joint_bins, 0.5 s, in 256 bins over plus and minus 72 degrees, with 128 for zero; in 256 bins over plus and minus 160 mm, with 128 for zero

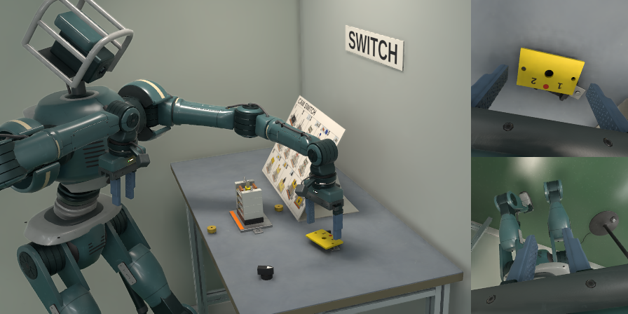R joints 111 41 -89 128 -59 92 -92, 277 -120 1023, -17 -1 -99, 0 -100 1, 33. L joints 82 25 -85 48 84 -86 87, 620 247 856, 0 -1 -100, -90 43 0, 103. Torso joints 348. Base. Camera 1269 -998 1586, -56 75 -35, 82 57 -7

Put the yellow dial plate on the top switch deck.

128 128 128 128 128 128 128 77 127 126 128 125 127 129 128 239 128 128 128 128
